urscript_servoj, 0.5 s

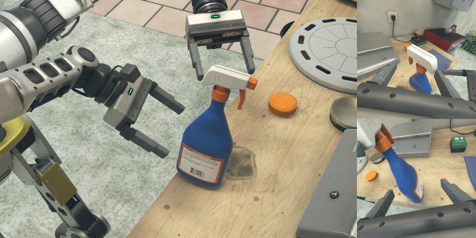R joints 121 -6 -105 104 -121 71 -75, 439 146 150, 78 24 -57, 30 -95 0, 110. L joints -44 98 56 109 135 -36 -38, 493 259 241, 63 -70 -34, -74 -67 0, 88. Torso joints 373. Camera 772 -346 778, -38 59 -71, 85 53 -1
servoj([2.1193, -0.1026, -1.8400, 1.8169, -2.1110, 1.2367, -1.3021]) # right
rq_move(0) # right
servoj([-0.7702, 1.7189, 0.9859, 1.9081, 2.3612, -0.6256, -0.6548]) # left
rq_move(51) # left
set_torso([0.373])

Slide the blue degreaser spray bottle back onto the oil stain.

servoj([2.1254, -0.3069, -1.8103, 1.5790, -1.9126, 1.3668, -1.4211]) # right
rq_move(23) # right
servoj([-0.7710, 1.7210, 0.9848, 1.9075, 2.3594, -0.6227, -0.6533]) # left
rq_move(52) # left
